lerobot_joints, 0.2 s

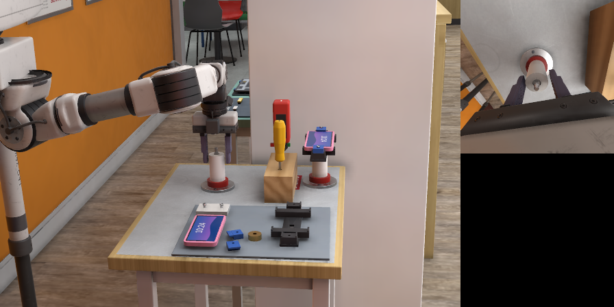R joints 14 104 -94 107 -78 82 4, 615 307 82, 1 0 -100, 100 -5 1, 48. Torso joints 631. Base. Camera 859 -1475 665, -11 95 -30, 99 11 -3
{"j1.pos": 14.1, "j2.pos": 103.8, "j3.pos": -93.9, "j4.pos": 106.9, "j5.pos": -78.2, "j6.pos": 82.4, "j7.pos": 4.5, "grip.pos": 44, "t1.pos": 631.4, "forward.pos": 0.0, "left.pos": 0.0, "turn_left.pos": 0.0}

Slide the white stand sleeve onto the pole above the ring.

{"j1.pos": 14.1, "j2.pos": 103.8, "j3.pos": -93.9, "j4.pos": 106.9, "j5.pos": -78.2, "j6.pos": 82.5, "j7.pos": 4.5, "grip.pos": 49, "t1.pos": 631.4, "forward.pos": -0.2, "left.pos": 0.1, "turn_left.pos": 0.0}
